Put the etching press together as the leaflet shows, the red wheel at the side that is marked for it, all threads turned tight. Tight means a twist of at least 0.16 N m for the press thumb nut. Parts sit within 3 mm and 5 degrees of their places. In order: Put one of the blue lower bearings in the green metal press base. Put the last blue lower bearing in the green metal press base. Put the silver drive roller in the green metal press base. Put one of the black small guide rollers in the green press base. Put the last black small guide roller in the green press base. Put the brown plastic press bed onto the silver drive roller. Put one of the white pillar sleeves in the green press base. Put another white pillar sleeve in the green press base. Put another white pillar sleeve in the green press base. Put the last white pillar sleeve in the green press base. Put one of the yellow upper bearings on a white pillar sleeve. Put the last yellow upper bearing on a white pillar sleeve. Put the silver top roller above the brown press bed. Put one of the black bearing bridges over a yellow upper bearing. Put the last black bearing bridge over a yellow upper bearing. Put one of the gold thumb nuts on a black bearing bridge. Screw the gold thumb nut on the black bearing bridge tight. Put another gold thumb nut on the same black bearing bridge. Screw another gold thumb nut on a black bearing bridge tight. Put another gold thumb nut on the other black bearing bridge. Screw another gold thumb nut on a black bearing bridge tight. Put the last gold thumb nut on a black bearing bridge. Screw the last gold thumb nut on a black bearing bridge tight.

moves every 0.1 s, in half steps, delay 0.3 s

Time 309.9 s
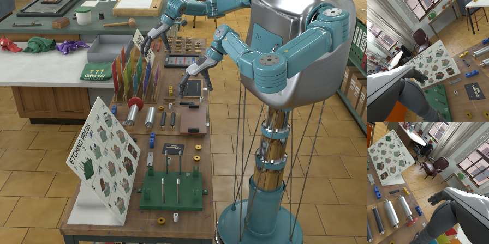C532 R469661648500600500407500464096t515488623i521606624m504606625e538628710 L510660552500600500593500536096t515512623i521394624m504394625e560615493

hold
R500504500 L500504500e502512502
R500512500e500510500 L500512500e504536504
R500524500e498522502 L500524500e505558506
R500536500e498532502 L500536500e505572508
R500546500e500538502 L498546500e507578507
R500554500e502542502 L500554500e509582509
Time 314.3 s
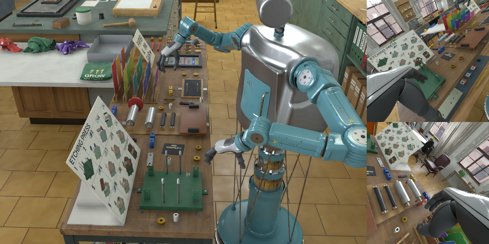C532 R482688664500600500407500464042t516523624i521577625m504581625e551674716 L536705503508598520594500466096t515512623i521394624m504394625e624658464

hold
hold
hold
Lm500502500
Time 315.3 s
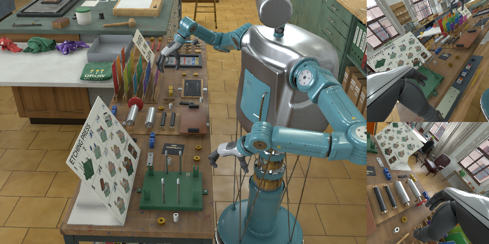C532 R482688664500600500407500464060t515510624i521584625m504585625e551674716 L538705500509597521592500461091t515512623i519394624m504417622e625657464

Lm500501493
Lm500500495
B500498496
B500494487
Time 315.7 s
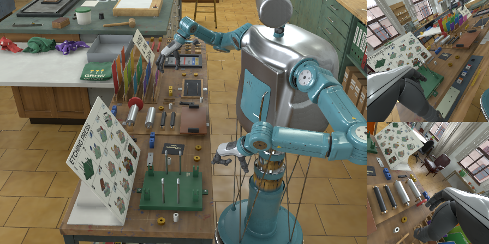C532 R482688664500600500407500464060t515510624i521584625m504585625e551674716 L538705500509597521592500461072t515512623i516395624m506456579e625657464

L500500502 B500488475
B500483463
B499477452
B499473442
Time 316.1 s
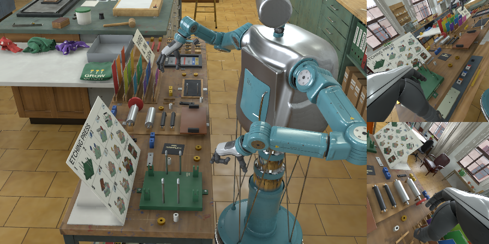C532 R483687666500600500406500466060t515510624i521584625m504585625e553674718 L536705502509597521591500460072t515512623i516394624m506456574e622657464

B498470435
B498467430
B498466426
B498465425
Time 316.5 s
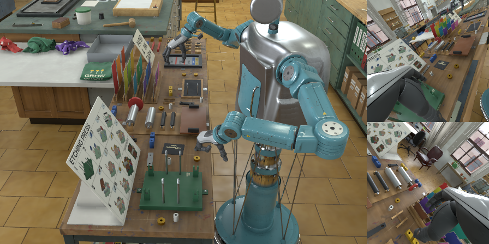C532 R491688692500600500402500479060t515510624i521584625m504585625e567674733 L520705522512597519585500447072t515512623i516394624m506456574e600656472

B498466427
B498468430
B498470436
B499474443
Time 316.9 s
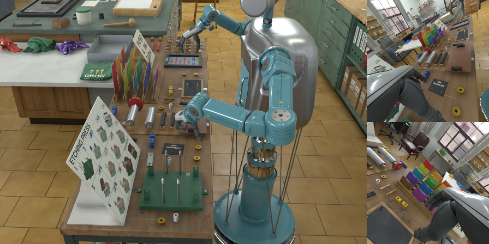C532 R511688729500600500400500502060t515510624i521584625m504585625e594674751 L501705556516597516571500429072t515512623i516394624m506456574e568657490

B499478452
B500483463
B500489475
B500495488
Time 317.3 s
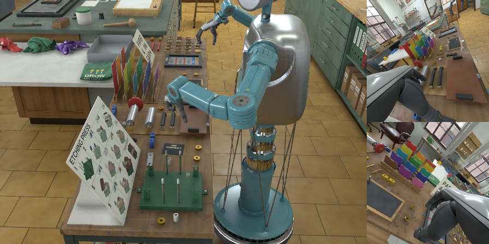C532 R535688757500600500402500521060t515510624i521584625m504585625e621674762 L491705590519597512555500417072t515512623i516394624m506456574e544657512

hold
hold
hold
hold
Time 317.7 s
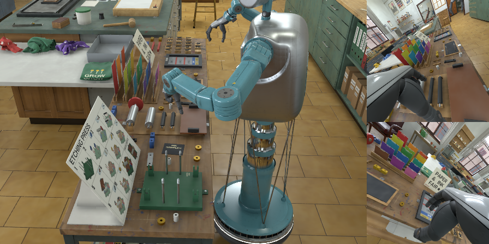C532 R547688767500600500404500530060t515510624i521584625m504585625e633674765 L489705605520597510548500412072t515512623i516394624m506456574e535657522

L499502499
L487508493501506499500t500495501i500504501
L473516484501514496500
L454528472502522493500t500495501i500505501
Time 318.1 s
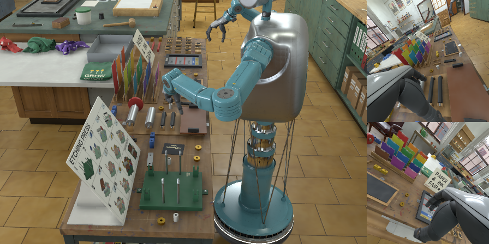C532 R546688767500600500404500529060t515510624i521584625m504585625e633674765 L489705604520597511548500412072t515512623i516394624m506456574e535656522

L438540462503528492500t500495501i500505501
L427548454503536492500t500498500i500502500
L421552451502540490500
L426548455502536490500
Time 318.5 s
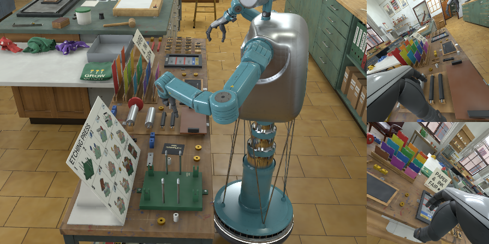C532 R546688767500600500404500529060t515510624i521584625m504585625e633674765 L484709601524597510540499408065t515507624i516399625m506456574e532662525

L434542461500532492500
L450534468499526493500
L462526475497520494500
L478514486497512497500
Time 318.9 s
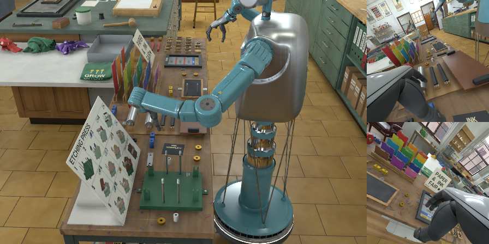C532 R546688767500600500404500529060t515510624i521584625m504585625e633674765 L468719591533594505515501401061t515505624i516401625m506456574e519674540

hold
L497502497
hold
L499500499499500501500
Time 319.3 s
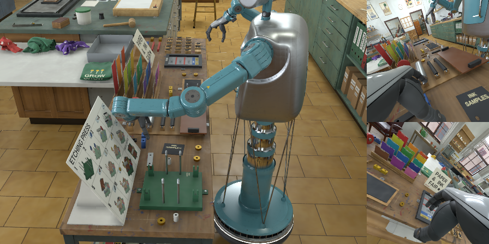C532 R546688767500600500404500529060t515510624i521584625m504585625e633674765 L460724586538593501500501400061t515505624i516401625m506456574e508672555

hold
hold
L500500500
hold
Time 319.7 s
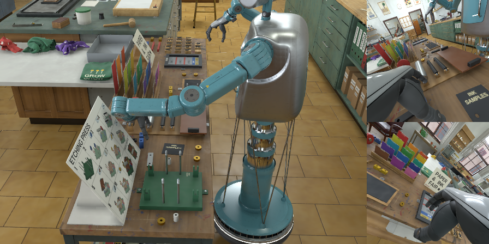C532 R546688767500600500404500529060t515510624i521584625m504585625e633674765 L460724585537593500499500400061t515505624i516401625m506456574e507672555

L500496500
L500480500
L497460503
L490438513500500506500
L478434529500500517500
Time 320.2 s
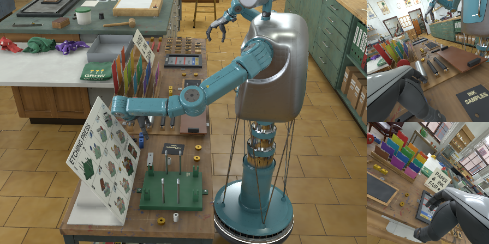C532 R546688767500600500404500529060t515510624i521584625m504585625e633674765 L460724585537593499499500400061t515505624i516401625m506456574e508672555

L460456556500500531500
L444482577501502541500
L435502588501502547500
L434514590502500548500
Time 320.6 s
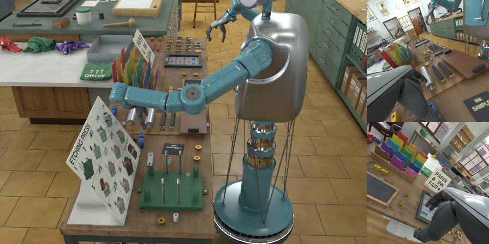C532 R546688767500600500404500529060t515510624i521584625m504585625e633674765 L456712590529596499499499400061t515505624i516401625m506456574e507669553

L434520590502500551500e493514530
L435522588502500551500
L435522588501500550500
L434524590501502550500
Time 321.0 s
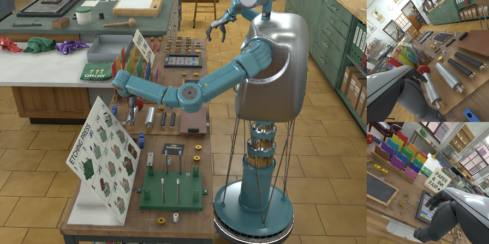C532 R546688767500600500404500529060t515510624i521584625m504585625e633674765 L441713608496600500499500400061t515505624i516401625m506456574e505671558

L432524588501502550500
L435524585501500550500
L442522578502500545500
L450520566501500538500
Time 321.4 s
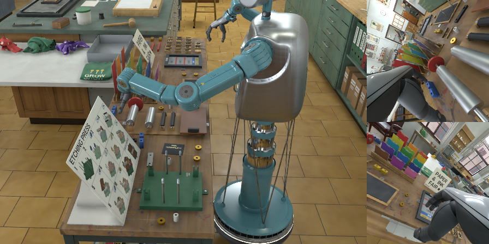C532 R546688767500600500404500529060t515510624i521584625m504585625e633674765 L426717627461592500498500400061t515505624i516401625m506456574e503674568

L461516549500500528500
L474512534500500520500
L488508514500500511500
L497504503
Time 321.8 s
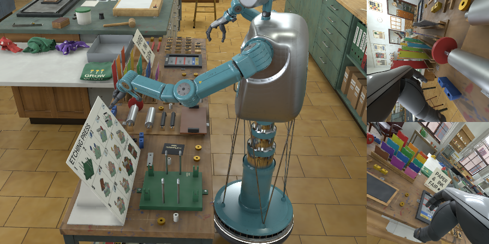C532 R546688767500600500404500529060t515510624i521584625m504585625e633674765 L413720643436577501498500400061t515505624i516401625m506456574e502678581

hold
hold
hold
hold
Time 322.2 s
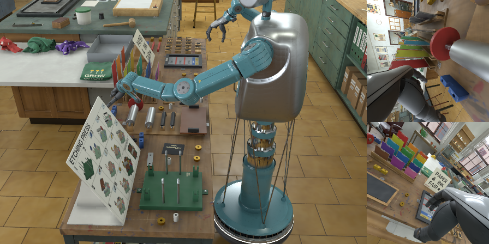C532 R546688767500600500404500529060t515510624i521584625m504585625e633674765 L410721646430572501498500400061t515505624i516401625m506456574e502678586

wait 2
L506516500
L513532499
L516546499
L516552499t500496500i500505500
L511548500t500491500i500507500
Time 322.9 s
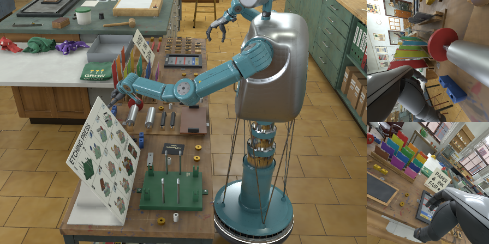C532 R546688767500600500404500529060t515510624i521584625m504585625e633674765 L411723646431572501498500400061t515505624i516401625m506456574e503679586

L506538500t500494500i500506500
L503522500t499494500i499507500
Li500505500
Lt500486501i500515501m500500498
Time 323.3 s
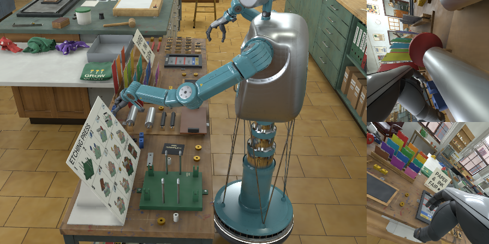C532 R546688767500600500404500529060t515510624i521584625m504585625e633674765 L414733646430572501498500400052t516499624i516407625m506456574e505683586

Lt502475499i502525499m500500497
Lt502468497i502530497m500500497
Lm500500497
Li502530497m500500497
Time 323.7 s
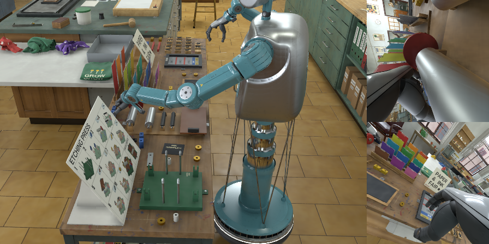C532 R546688767500600500404500529060t515510624i521584625m504585625e633674765 L414735646430572501498500400048t515496625i515411625m506456573e506684587

Lm500500497
Lm500500497
hold
L500496500m500500497
L500480500
L500458497m500500497
L507434482500496500500
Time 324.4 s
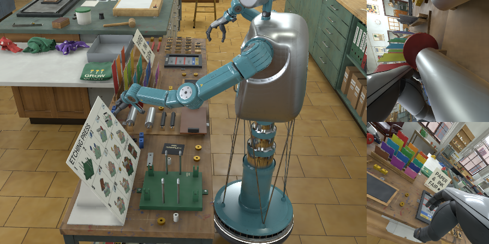C532 R546688767500600500404500529060t515510624i521584625m504585625e633674765 L414735646430572501498500400047t515496625i515411625m506456567e506684587

L517420463500490500500
L533430434500480500500m500499499
L545448409501472499500
L551464395501468499500
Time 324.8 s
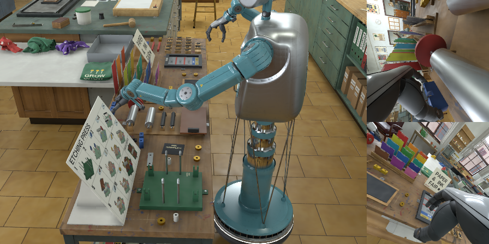C532 R546688767500600500404500529060t515510624i521584625m504585625e633674765 L415727644430572500499500400047t515496625i515411625m506456564e505683582

L552472390500468500500
L554474389500468500500
L554474389500468500500
L552474390500466500500
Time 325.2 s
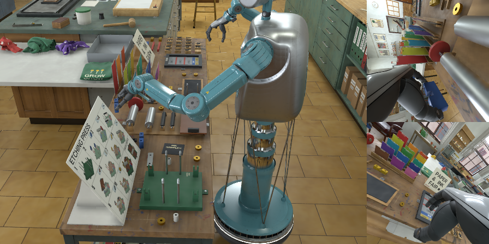C532 R546688767500600500404500529060t515510624i521584625m504585625e633674765 L424715626432572488517500402047t515496625i515411625m506455563e512684561

L551474389500466500500
L551474389501466499500
L552476388500466497500
L552476385499466499500e555422424
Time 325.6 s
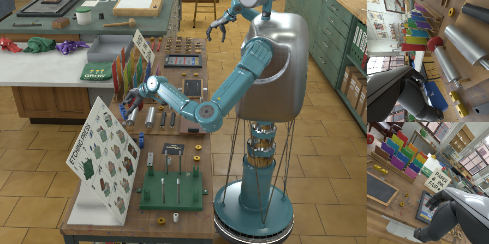C532 R546688767500600500404500529060t515510624i521584625m504585625e633674765 L435709602436572472540500408047t515496625i515411625m506455563e524683542

L550476390500468500500
L538480416500476500500
L525486442499482499500e516396468
L519490456499486499500e493360484
